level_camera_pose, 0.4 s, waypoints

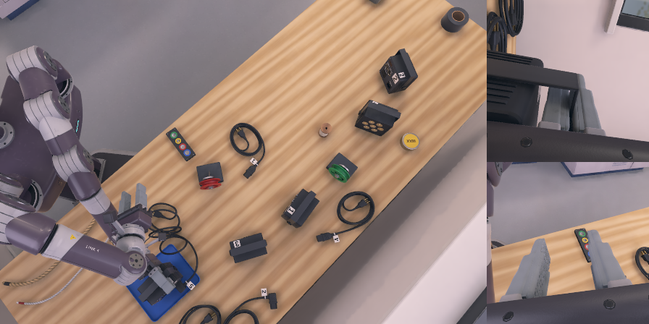R -313 902 147, -18 47 87, 86 -35 37, 43. L -235 1064 -119, 72 0 -70, 0 -100 0, 7. Base. Camera 1215, -1 97 25, 100 1 0
R422726287482547587586465537043 L441766220572500430500400500007 B500500500

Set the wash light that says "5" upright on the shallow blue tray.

R422726287482547586586465537043 L441768220572500430500400500000
